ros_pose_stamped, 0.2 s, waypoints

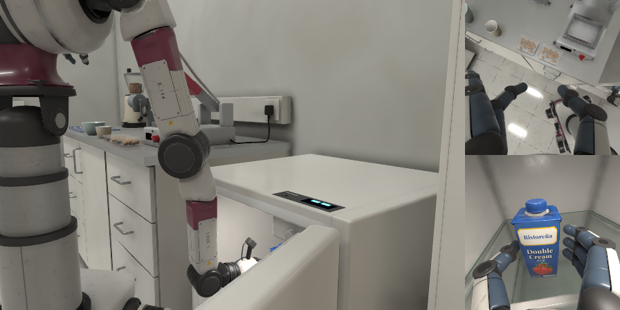R 290 -528 581, 62 -76 -16, -77 -63 0, 71, tips 0 -47 145, 23 42 146, 0 42 147, -23 42 146. L 442 140 1184, 50 -13 -85, -40 -91 -10, 50, tips 0 35 145, 23 -100 131, 0 -33 147, -23 -102 129. Camera -620 -552 1039, 97 17 -15, 17 -99 -1
right_pose: {position: {x: 0.2900, y: -0.5284, z: 0.5814}, orientation: {x: 0.690, y: -0.326, z: 0.583, w: 0.278}}
right_gripper: {position: 0.0709}
right_thumb: {thumb_x: 0.0000, thumb_y: -0.0466, thumb_z: 0.1453}
right_index: {index_x: 0.0230, index_y: 0.0419, index_z: 0.1465}
right_middle: {middle_x: 0.0000, middle_y: 0.0420, middle_z: 0.1466}
right_ring: {ring_x: -0.0230, ring_y: 0.0420, ring_z: 0.1465}
left_pose: {position: {x: 0.4423, y: 0.1399, z: 1.1839}, orientation: {x: 0.940, y: -0.210, z: 0.271, w: 0.009}}
left_gripper: {position: 0.0499}
left_thumb: {thumb_x: 0.0000, thumb_y: 0.0346, thumb_z: 0.1448}
left_index: {index_x: 0.0230, index_y: -0.1004, index_z: 0.1312}
left_middle: {middle_x: 0.0000, middle_y: -0.0330, middle_z: 0.1465}
left_ring: {ring_x: -0.0230, ring_y: -0.1023, ring_z: 0.1291}

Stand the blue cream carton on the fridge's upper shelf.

right_pose: {position: {x: 0.2900, y: -0.5285, z: 0.5814}, orientation: {x: 0.690, y: -0.326, z: 0.583, w: 0.278}}
right_gripper: {position: 0.0770}
right_thumb: {thumb_x: 0.0000, thumb_y: -0.0487, thumb_z: 0.1451}
right_index: {index_x: 0.0230, index_y: 0.0457, index_z: 0.1464}
right_middle: {middle_x: 0.0000, middle_y: 0.0456, middle_z: 0.1464}
right_ring: {ring_x: -0.0230, ring_y: 0.0455, ring_z: 0.1463}
left_pose: {position: {x: 0.4424, y: 0.1401, z: 1.1839}, orientation: {x: 0.940, y: -0.210, z: 0.271, w: 0.009}}
left_gripper: {position: 0.0506}
left_thumb: {thumb_x: 0.0000, thumb_y: 0.0352, thumb_z: 0.1448}
left_index: {index_x: 0.0230, index_y: -0.1034, index_z: 0.1281}
left_middle: {middle_x: 0.0000, middle_y: -0.0332, middle_z: 0.1465}
left_ring: {ring_x: -0.0230, ring_y: -0.1024, ring_z: 0.1290}
